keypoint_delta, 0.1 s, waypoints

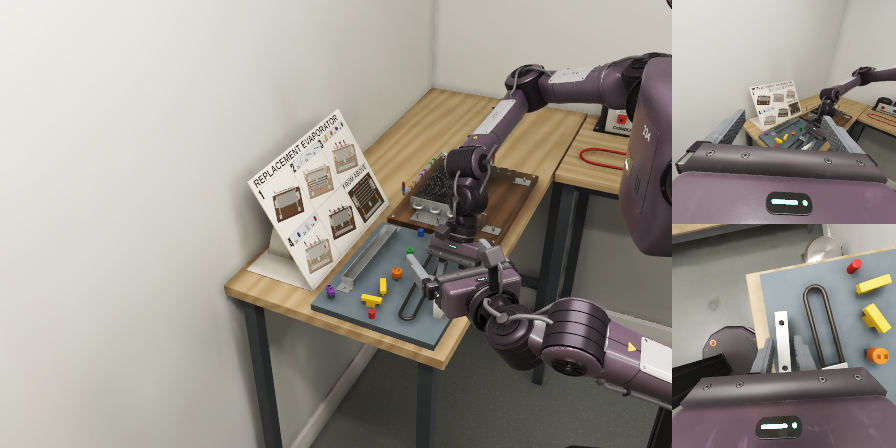R 197 985 1182, -23 91 -34, -83 0 56, 28. L 143 642 855, -29 7 95, 96 2 29, 110. Base. Camera 1045, -3 56 83, 100 5 0

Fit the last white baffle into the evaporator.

R500500500496500503504501499 L500500500500500501500500501 B500500500
